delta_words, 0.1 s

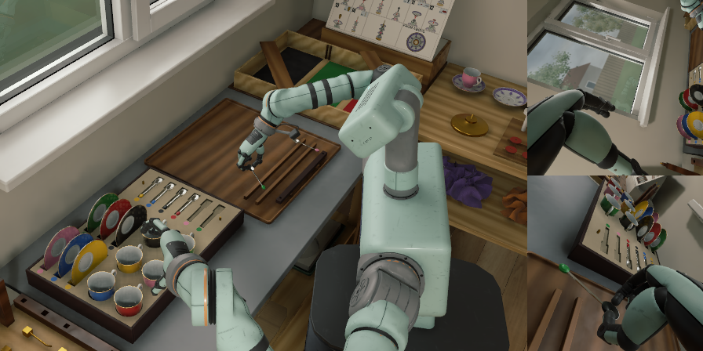R 42 1171 1431, 1 100 1, -82 2 -57, 5, tips 15 26 91, 15 49 92, 6 38 53. L -123 808 742, -54 77 34, 18 50 -84, 81, tips 13 10 103, 18 -89 104, 3 -90 105. Camera 1259, 4 64 77, 100 -7 0

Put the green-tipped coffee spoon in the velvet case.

R left 17 up 2 near 26 cw 14 tipleft 1 close 5t500507497i501494497m500500500 L right 0 tipaway 0t500500500i500500500m500500500
